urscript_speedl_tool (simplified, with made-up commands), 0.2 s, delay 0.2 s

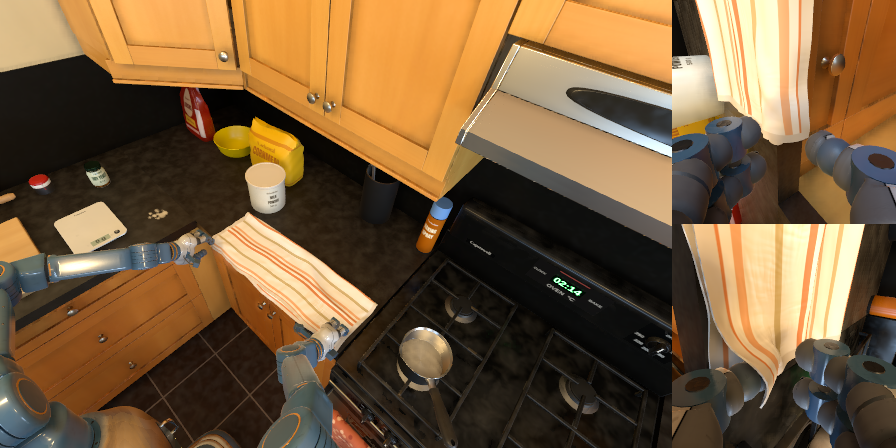R 69 917 394, 51 62 60, 40 -79 47, 14, tips 0 -19 115, 16 17 117, -16 18 117. L -392 925 700, 47 59 65, -35 81 -47, 28, tips 0 26 116, 15 -25 117, -15 -24 118. Camera 1870, 6 74 67, 100 -8 0

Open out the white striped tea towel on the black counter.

right: speedl(in_tool([-0.005, 0.007, 0.001, 0.00, 0.00, 0.00]), a=5)
right: rq_move(202)
right: set_thumb([0.000, 0.007, -0.001])
right: set_index([0.000, 0.000, 0.000])
right: set_middle([0.000, 0.000, 0.000])
left: speedl(in_tool([0.000, 0.000, 0.000, 0.00, 0.00, 0.00]), a=5)
left: rq_move(192)
left: set_thumb([0.000, 0.000, 0.000])
left: set_index([0.000, 0.000, 0.000])
left: set_middle([0.000, 0.000, 0.000])
